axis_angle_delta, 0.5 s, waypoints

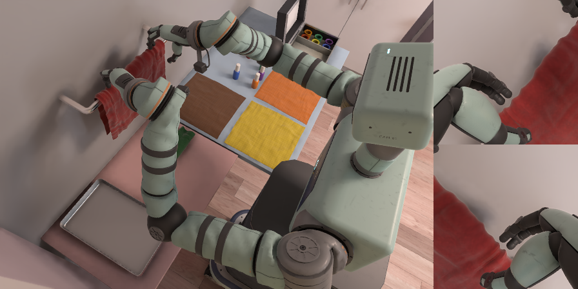R 578 -53 425, 41 3 -91, 91 7 41, 44, tips 13 11 104, 18 68 105, 3 68 105. L 580 108 424, 40 -9 -91, -89 20 -41, 44, tips 13 -11 104, 18 -67 105, 3 -68 105. Base. Camera 219 419 969, 16 -49 -86, -87 -48 11

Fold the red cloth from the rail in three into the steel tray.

right position: 2.4 -0.1 -0.1; rotation: 0.15 -0.97 0.18 0.5; gripper: 4.4; thumb: 0.0 0.0 0.0; index: 0.0 0.0 0.0; middle: 0.0 0.0 0.0
left position: 2.4 0.1 -0.1; rotation: -0.05 -1.00 0.08 0.6; gripper: 4.4; thumb: 0.0 0.0 0.0; index: 0.0 0.0 0.0; middle: 0.0 0.0 0.0
base: 0.0 0.0 0.0
